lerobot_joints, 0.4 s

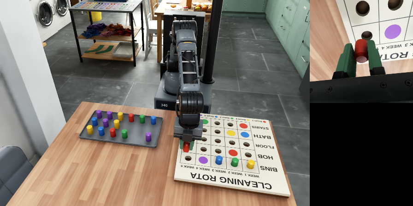R joints -12 36 79 0 66 10, 583 106 1023, -1 -1 -100, -3 100 -1, 23. Torso joints 525. Base. Camera 1215 131 1665, -79 -18 -59, -21 98 -1
{"j1.pos": -11.6, "j2.pos": 36.1, "j3.pos": 78.7, "j4.pos": -0.3, "j5.pos": 65.5, "j6.pos": 10.0, "grip.pos": 24, "t1.pos": 524.7, "forward.pos": 0.0, "left.pos": 0.0, "turn_left.pos": 0.0}

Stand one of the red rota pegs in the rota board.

{"j1.pos": -12.6, "j2.pos": 38.7, "j3.pos": 77.3, "j4.pos": -0.1, "j5.pos": 64.1, "j6.pos": 10.9, "grip.pos": 0, "t1.pos": 524.7, "forward.pos": 0.0, "left.pos": 0.0, "turn_left.pos": 0.0}
